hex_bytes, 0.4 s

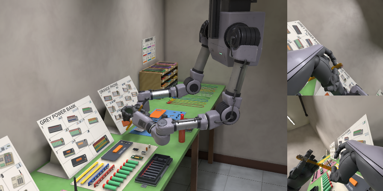R -84 591 1510, 12 17 -98, -93 -32 -17, 13, tips 15 26 108, 23 66 109, 5 44 74, -11 40 66, -27 38 59. L -34 528 1474, -9 -15 99, 93 34 13, 1, tips 15 -34 108, 22 -55 109, 5 -45 63, -12 -43 56, -28 -40 50. Base. Camera 758, -1 30 96, 100 2 0

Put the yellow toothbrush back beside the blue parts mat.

7F9801815800800800DB18008008008008008008008008008008008008008008007FA7C78518468377BDFFF800800800800800800800800800800800800800800800800800800
